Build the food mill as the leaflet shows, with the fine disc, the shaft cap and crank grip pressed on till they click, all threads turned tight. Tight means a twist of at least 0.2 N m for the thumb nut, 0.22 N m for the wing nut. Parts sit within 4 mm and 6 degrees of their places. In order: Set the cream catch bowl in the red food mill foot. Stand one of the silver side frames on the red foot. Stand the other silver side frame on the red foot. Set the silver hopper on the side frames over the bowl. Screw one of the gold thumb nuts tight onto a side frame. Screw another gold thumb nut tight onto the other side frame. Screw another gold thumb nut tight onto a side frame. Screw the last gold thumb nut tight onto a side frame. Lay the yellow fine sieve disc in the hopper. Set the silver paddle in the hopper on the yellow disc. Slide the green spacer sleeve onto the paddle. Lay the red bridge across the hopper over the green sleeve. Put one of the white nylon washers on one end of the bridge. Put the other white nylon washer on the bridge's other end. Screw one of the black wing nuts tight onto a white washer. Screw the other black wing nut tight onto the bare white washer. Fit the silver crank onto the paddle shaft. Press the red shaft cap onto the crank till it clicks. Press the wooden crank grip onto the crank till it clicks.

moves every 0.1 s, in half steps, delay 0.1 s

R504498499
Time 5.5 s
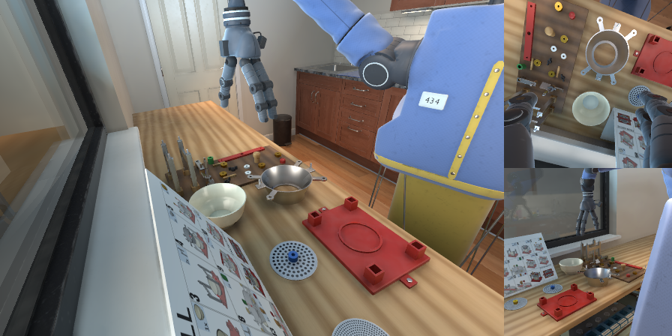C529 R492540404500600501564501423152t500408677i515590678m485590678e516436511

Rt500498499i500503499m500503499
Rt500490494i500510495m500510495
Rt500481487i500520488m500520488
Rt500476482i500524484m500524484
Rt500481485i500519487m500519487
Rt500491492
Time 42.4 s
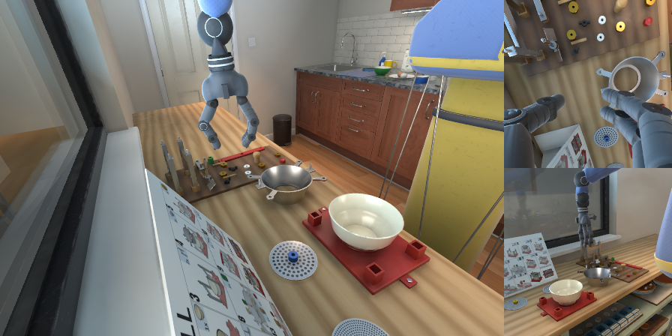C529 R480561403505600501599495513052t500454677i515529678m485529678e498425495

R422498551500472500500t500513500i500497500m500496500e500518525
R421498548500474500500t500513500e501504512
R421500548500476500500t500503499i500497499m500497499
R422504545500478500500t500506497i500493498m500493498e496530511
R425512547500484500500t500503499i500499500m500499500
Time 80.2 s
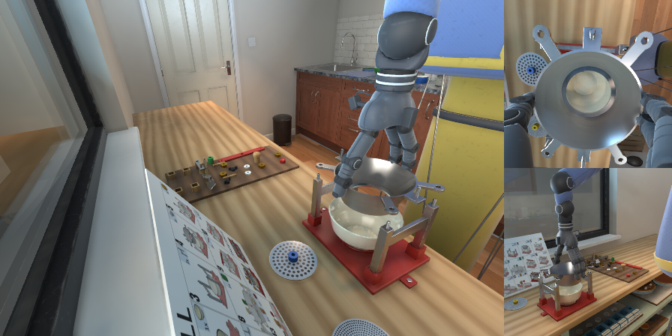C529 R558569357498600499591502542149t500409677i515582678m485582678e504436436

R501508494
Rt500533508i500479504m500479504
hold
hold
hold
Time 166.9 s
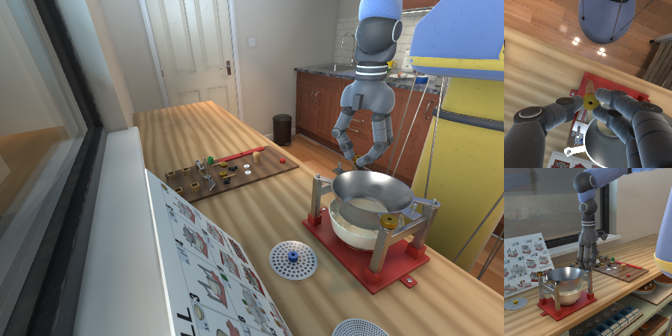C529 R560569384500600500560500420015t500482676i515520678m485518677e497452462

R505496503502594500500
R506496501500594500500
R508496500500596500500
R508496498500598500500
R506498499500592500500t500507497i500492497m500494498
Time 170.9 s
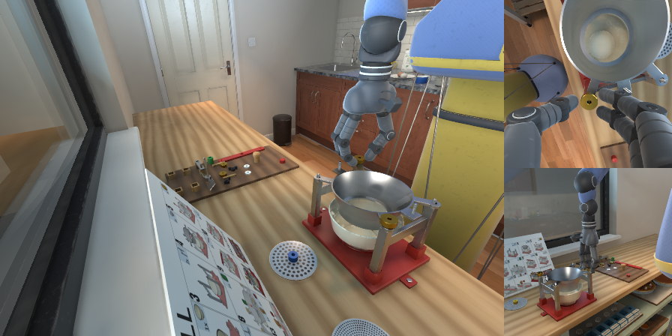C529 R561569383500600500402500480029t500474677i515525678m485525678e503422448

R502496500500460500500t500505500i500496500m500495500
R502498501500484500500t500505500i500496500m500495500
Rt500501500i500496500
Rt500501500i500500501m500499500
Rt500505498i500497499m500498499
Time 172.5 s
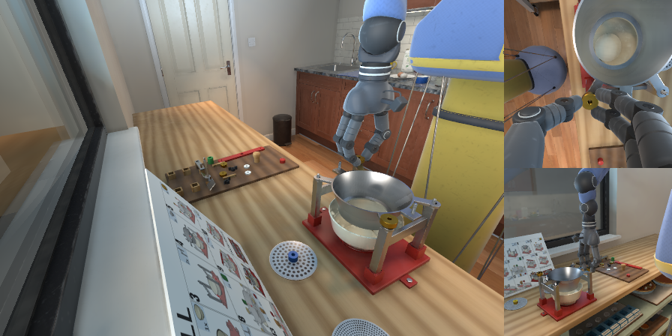C529 R561569383500600500402500481015t500480676i515520677m485516677e503422448

R501496496500602500500t500511496i500491497m500494498e493520512
R501498496500602500500
R501498496500602502500m500495498
R499498496500602502500e494518510
R499498496500602502500
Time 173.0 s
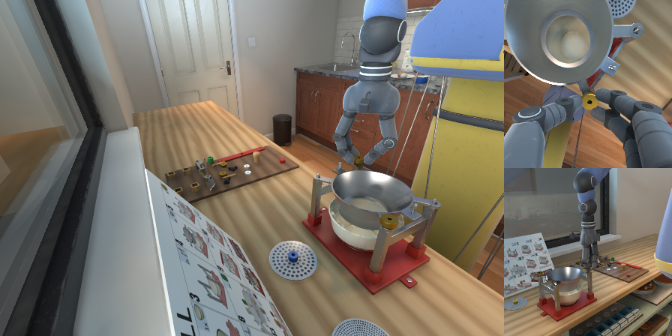C529 R561569382500600500425500566014t500480676i515520677m485515677e501427450

R497498497500602500500
R498498499500602500500e494518516
R496496499500602502500
R496496499500602502500
R496498501500602502500e494518516
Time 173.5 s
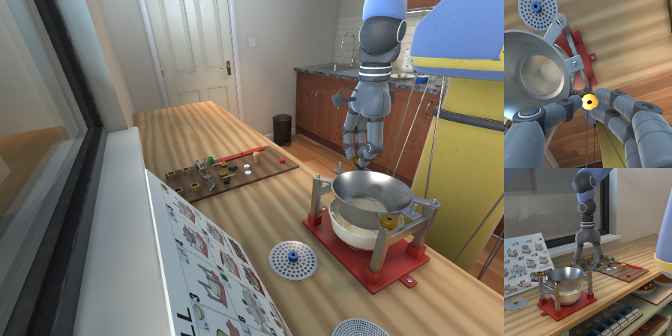C529 R561569382501600500507500600014t500480676i515519677m485515677e500431452

R497498503500602502500
R499496502500600502500
R499496504500600502500e494516518
R499498504500602500500
R499496506500602500500e496516517
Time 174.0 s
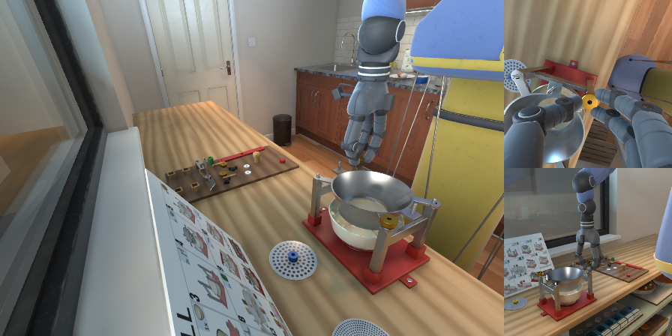C529 R560569382500600500583500556014t500481676i515520677m485516677e499436455

R501496506500602500500
R501498506502602501500e495516512
R503496505502600500500
R505496505502600500500e496514511
R505496505500600500500
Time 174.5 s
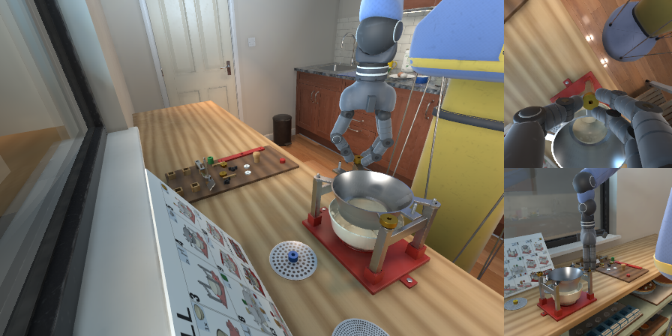C529 R560569383500600500595500468014t500481676i515520678m485516677e498440458

R507496504500602502500e497512507
R507496504500602502500
R509496502500600500500
R509496502500600500500e496514511
R508496500500598500500e498514509
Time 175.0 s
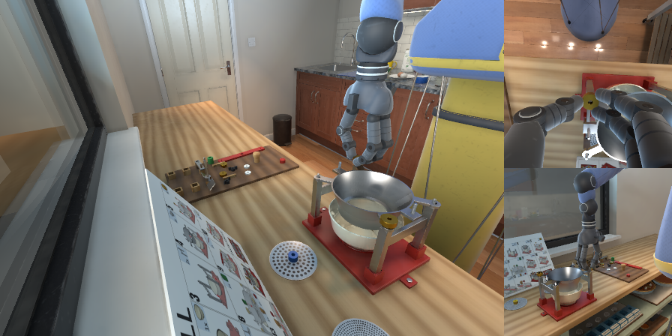C529 R560569384500600500532500405014t500481676i515520678m485516677e497444459

R508496500500596500500e498512509
R508496500500596500500e496514511
R506496499500582500500t500506498i500494498m500496499e497506507
R506498499500544500500t500501500i500499500m500499500e499496504
R504496499500498500500t500499500i500501500m500501500e503466495
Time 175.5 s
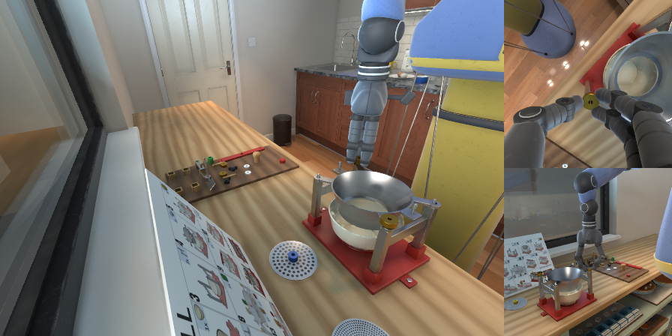C529 R561569384500600500451500413014t500481676i515521678m485516677e497447459

R504496499500454500500t500498500i500502500m500503500e504460493
R502496500500424500500t500496500i500503500m500504500
R502500501502410500500t500495500i500504500m500506500e499490506
R500498502502404500500t500495500i500504500m500506500e500484502
R500496500500400500500i500502500m500505500
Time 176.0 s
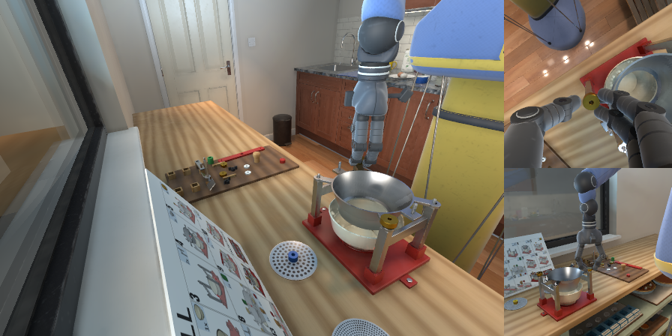C529 R561569384500600500489500401024t500477677i515525678m485522678e498440457

R500496498500400500500i500499500
R500500498500402500500m500501500e502488501
R501496496500404500500m500499500e498500509
R501496496500404500500
R501498498500402500500
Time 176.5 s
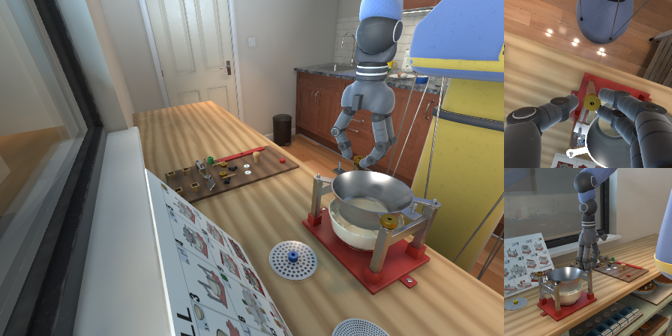C529 R560569383500600500570500429029t500474677i515525678m485526678e499436456

R501498498500402500500e501486498
R503498497500402500500
R503498497500400500500
R503498497500400502500e501488498
R503498497500400500500e504482493
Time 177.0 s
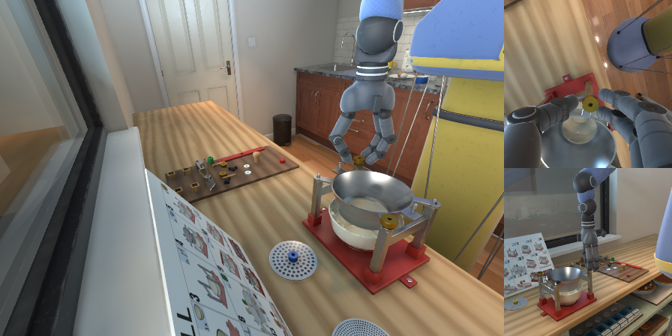C529 R560569383501600500600499509029t500474677i515525678m485525678e499434455

R503498497500400500500
R503498497500400500500
R506498499500402500500e503486497
R506496499500402500500
R506496499500402500500e505482495
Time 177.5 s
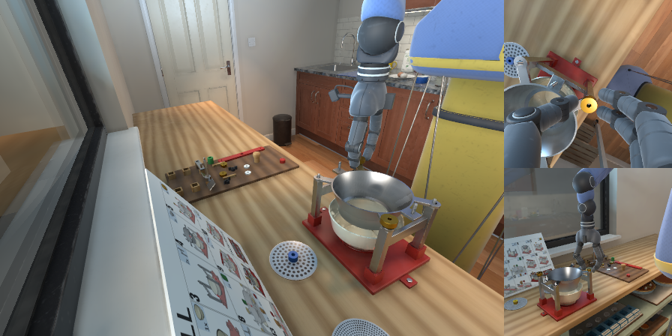C529 R560569382500600501555499584029t500474677i515525678m485525678e500430452

R506498499500400500500
R506498501500400500500e503484497
R506498501500400500500
R506496501500402500500e503482497
R506498501500402500500
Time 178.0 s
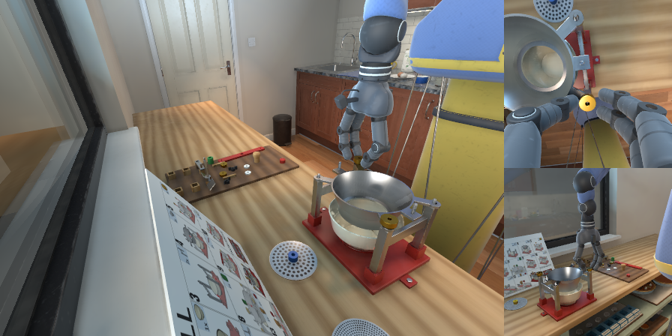C529 R561569382500600500468500595029t500474677i515525678m485525678e502425449

R504498501500400500500e502482500
R505498503500400500500
R503496503500400500500e504482501
R504498501500400500500
R504498501500402500500e504484499
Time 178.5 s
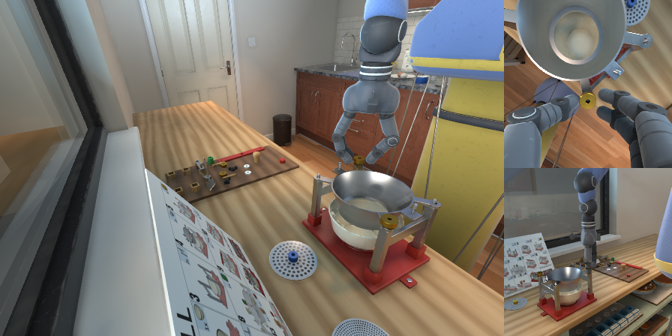C529 R561569383500600500406500535029t500474677i515525678m485525678e504420447

R503498503502402500500
R502498501502412500500t500505500i500495500m500496500
R502498501500442500500e501490504
R502498501500470500500t500505500i500495500m500496500
Rt500504500i500500499m500496500
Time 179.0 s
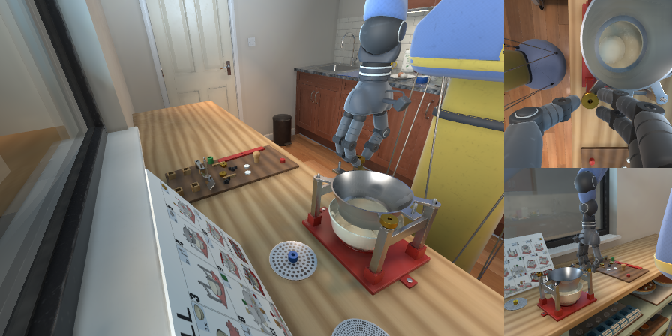C529 R561569383500600500409500459023t500477677i515523678m485523678e505416445

Ri500500499m500496500
Ri500497499m500499500
Rt500505498i500492498m500498499
R503496497500516500500t500504498
R503496497500552500500t500505498m500498499
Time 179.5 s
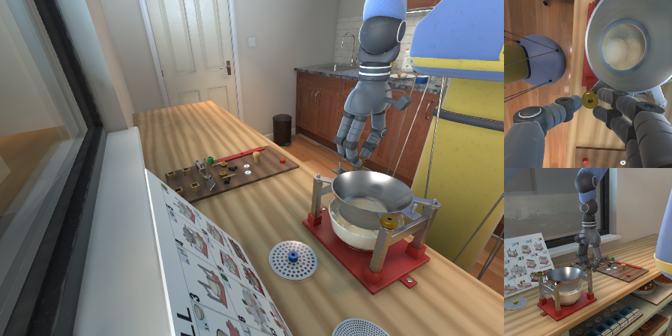C529 R561569383500600500411500455018t500480677i515523678m485518678e505416445

R503498497500586500500e491518514
R503498497500600500500t500506498
R501496496500602502500t500508497i500492498m500498499
R501496496500602502500t500509497m500497499e491520513
R501498496500600502500t500511496i500491498m500496499
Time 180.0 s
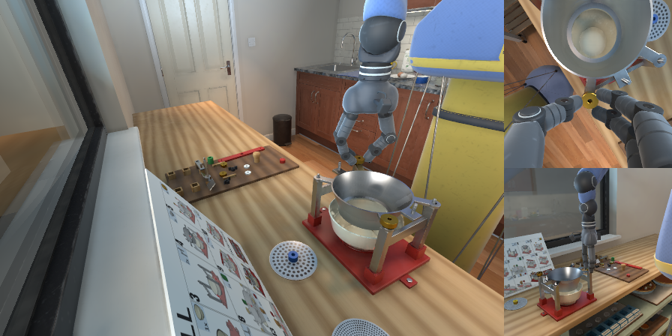C529 R562569383500600500403500523016t500480676i515521678m485517676e504420447

R501498496498600500500t500512495i500490497m500496499e492518516
R499498496498602500500
R498498499500602502500
R496498499502602501500e493520512
R498498499500602500500
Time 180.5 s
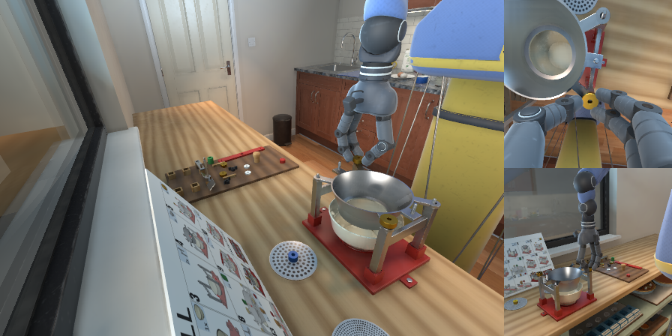C529 R561569382500600500459500591014t500481676i515520678m485515676e502425449

R496498501500602502500e492518516
R497498503500602502500
R497498503500602502500e493516514
R497498505500602500500
R497496505500600500500e494516520
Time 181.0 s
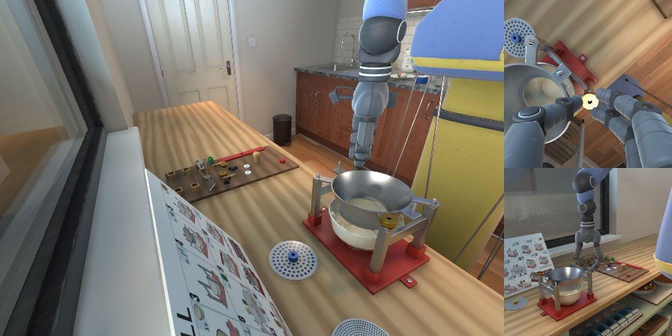C529 R561569382500600500547500588014t500481676i515520678m485515676e501430452

R497496505500600502500
R499496506502602501500
R499496506502602500500e495518514
R501496506500600500500
R503496505500602502500e494516516
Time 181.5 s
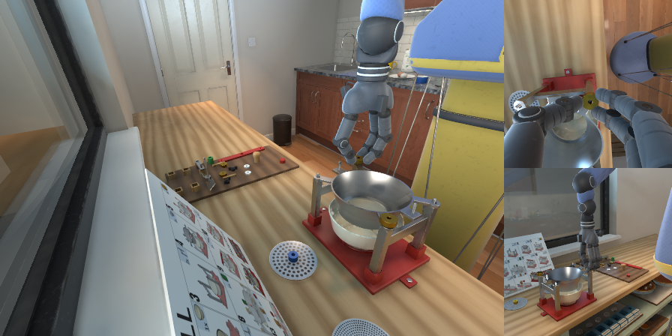C529 R560569382501600500599499517014t500481676i515520678m485516677e499434455

R504498507500602502500t500510496m500494498
R505496505502602500500e496516511
R507496504502602500500
R507498504500602500500e496514511
R507496504500600500500
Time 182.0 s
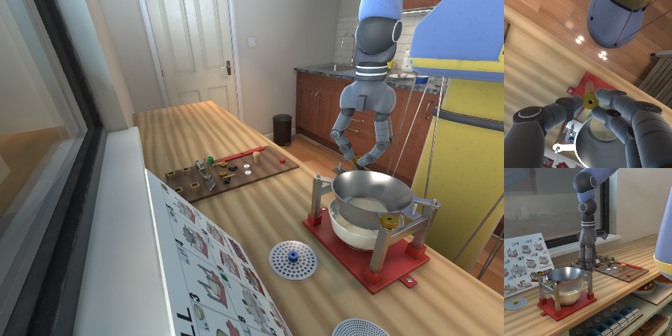C529 R560569383500600500573500432014t500481676i515520678m485516677e498438457

R509496504500600500500
R509496502502600500500e497518507
R508496500502598500500e497516507
R508496500500598500500e498514509
R508496500500596500500i500491497e498512509
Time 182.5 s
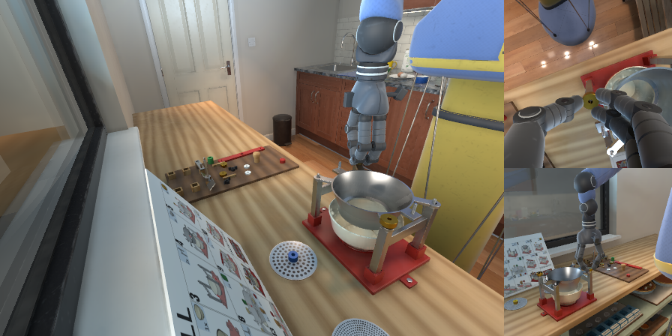C529 R560569384500600500492500400014t500481676i515521678m485516677e498442458

R508496498500570500500t500505499i500496499m500497499
Rt500499500i500499500m500501500
R504496499500480500500t500498500i500501500m500502500
R502496501500436500500t500497500i500503500m500503500
R500498502500408500500t500496500i500503500m500504500e499488506
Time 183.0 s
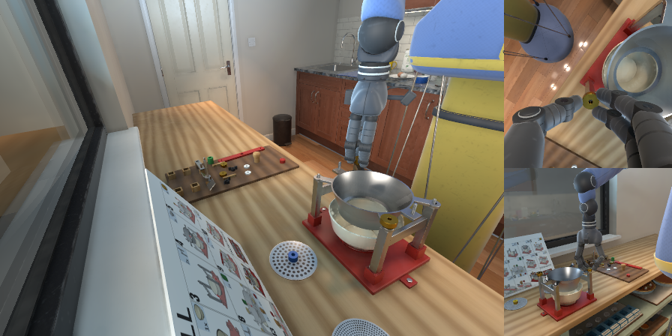C529 R561569384500600500451500413018t500480676i515522679m485518677e497444459

R500498500500400500500t500495500i500503499m500505500
R501498498500400500500m500505501
R502498500500402500500i500500499e501488504
R500498500500402500500
R500498498500400500500t500499500e502484500
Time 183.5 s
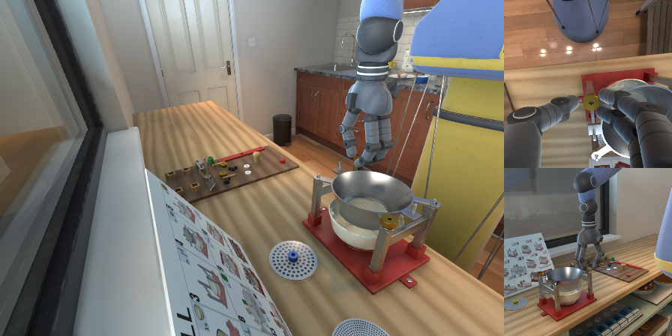C529 R560569384501600500534500406028t500474676i515526678m485524678e498441458

R501496496500400500500
R501498496500400500500e503484495
R501498498500400500500
R501496498498402500500
R503498497498400500500e503486497
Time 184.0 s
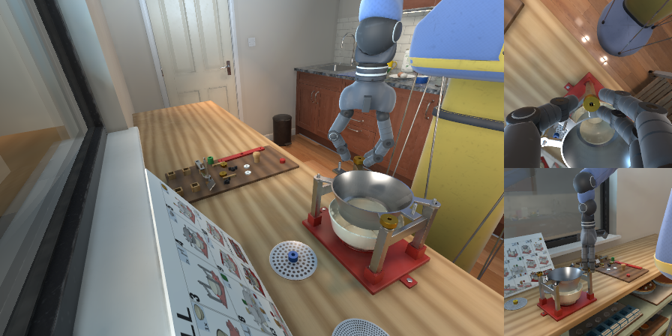C529 R560569383501600500595500469029t500474676i515526678m485525678e499436456

R503498497500400502500
R503498497500400502500
R505498497500402500500e503486495
R505498497500400500500
R505496497500400500500
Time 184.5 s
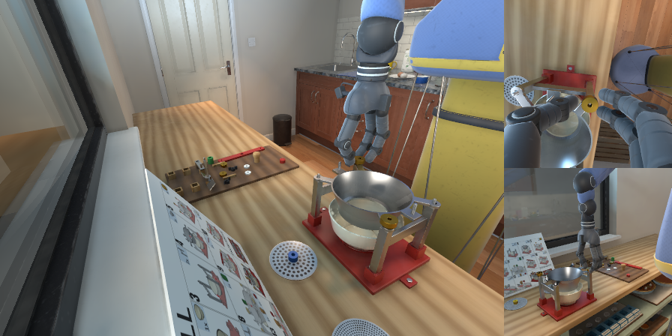C529 R560569383500600500584500555029t500474676i515526678m485525678e500432453

R506498499500400500500e503484497
R504498499500402500500
R506498499500402500500
R506496501500400500500e504484499
R506496501500400500500
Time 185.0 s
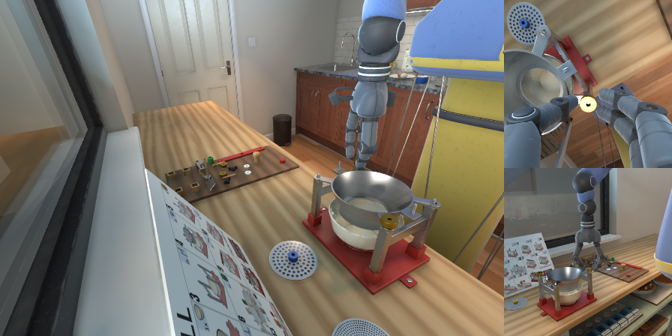C529 R560569382500600500510500600029t500474676i515526678m485525678e501428451

R506498501500400500500e505482495
R506498501500400500500
R504498501500402500500
R505498503500400500500e504484499
R505498503500402500500
